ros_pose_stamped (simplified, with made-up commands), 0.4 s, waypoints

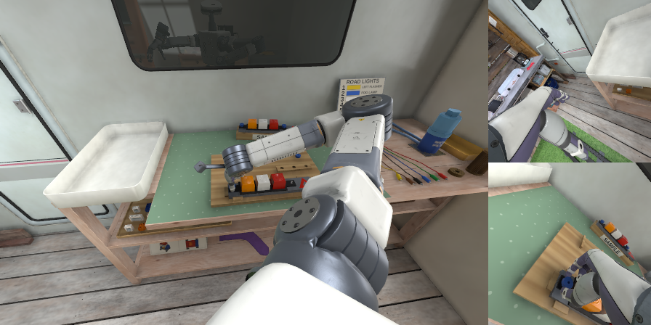R 388 -468 55, 1 -1 -100, 63 -78 1, 10, tips 13 28 124, 18 61 126, 6 45 70, -10 42 62, -22 41 56. L 625 2 258, 0 0 -100, -100 0 0, 96, tips 15 12 123, 21 -106 124, 4 -106 125, -13 -107 122, -28 -104 102. Base. Head -59 39. Camera 95 -74 553, 40 -67 -63, -86 -52 0
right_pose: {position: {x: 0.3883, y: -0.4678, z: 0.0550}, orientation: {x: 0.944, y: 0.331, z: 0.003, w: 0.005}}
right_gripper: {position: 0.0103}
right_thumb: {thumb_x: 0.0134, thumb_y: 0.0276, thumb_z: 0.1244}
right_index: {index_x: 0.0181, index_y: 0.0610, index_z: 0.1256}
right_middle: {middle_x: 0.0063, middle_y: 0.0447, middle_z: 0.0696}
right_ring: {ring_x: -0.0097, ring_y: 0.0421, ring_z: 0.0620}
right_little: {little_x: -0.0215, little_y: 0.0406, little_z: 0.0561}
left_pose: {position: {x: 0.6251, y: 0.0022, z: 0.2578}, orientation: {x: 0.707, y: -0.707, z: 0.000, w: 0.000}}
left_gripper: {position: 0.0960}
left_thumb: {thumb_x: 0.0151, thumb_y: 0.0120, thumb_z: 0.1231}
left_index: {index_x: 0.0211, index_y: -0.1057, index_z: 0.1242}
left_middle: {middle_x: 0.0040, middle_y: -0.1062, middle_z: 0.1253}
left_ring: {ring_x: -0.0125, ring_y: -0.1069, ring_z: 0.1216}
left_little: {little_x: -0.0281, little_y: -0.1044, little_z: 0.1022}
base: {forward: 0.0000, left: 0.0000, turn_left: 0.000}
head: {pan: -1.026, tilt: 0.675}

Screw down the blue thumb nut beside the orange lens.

right_pose: {position: {x: 0.3880, y: -0.4677, z: 0.0554}, orientation: {x: 0.944, y: 0.331, z: 0.003, w: 0.005}}
right_gripper: {position: 0.0161}
right_thumb: {thumb_x: 0.0169, thumb_y: 0.0235, thumb_z: 0.1244}
right_index: {index_x: 0.0146, index_y: 0.0659, index_z: 0.1257}
right_middle: {middle_x: 0.0063, middle_y: 0.0446, middle_z: 0.0696}
right_ring: {ring_x: -0.0098, ring_y: 0.0421, ring_z: 0.0621}
right_little: {little_x: -0.0210, little_y: 0.0406, little_z: 0.0557}
left_pose: {position: {x: 0.6250, y: 0.0022, z: 0.2579}, orientation: {x: 0.707, y: -0.707, z: 0.000, w: 0.000}}
base: {forward: 0.0000, left: 0.0001, turn_left: 0.000}
